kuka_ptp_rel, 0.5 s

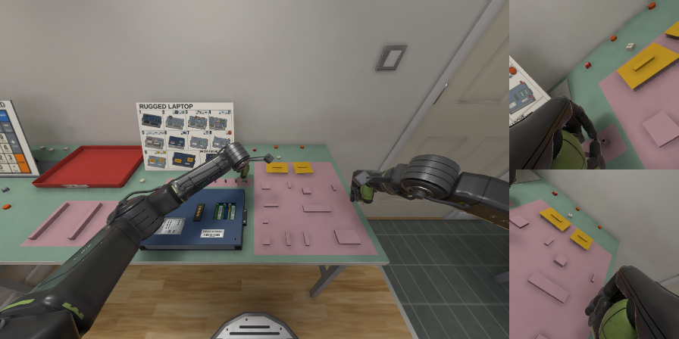R joints 86 79 -85 129 -120 68 -124, 431 -304 908, -1 1 -100, 100 -1 -1, 0, tips 21 44 80, 17 46 124, 6 43 75, -10 41 66, -23 39 59. L joints 63 13 -63 75 29 -78 53, 618 40 814, 0 1 -100, -100 0 0, 0, tips 18 -35 106, 19 -54 108, 7 -43 69, -10 -41 61, -22 -40 55. Torso joints 347. Base. Head 0 42. Camera 106 -2 1322, 74 0 -67, 0 -100 0

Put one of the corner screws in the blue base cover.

R: PTP_REL {A1 0.15, A2 0.01, A3 0.12, A4 -0.10, A5 0.29, A6 0.11, A7 -0.20}
L: PTP_REL {A1 -3.60, A2 9.06, A3 -0.37, A4 23.03, A5 0.19, A6 -10.96, A7 7.92}
SET_torso({t1 -1.2})
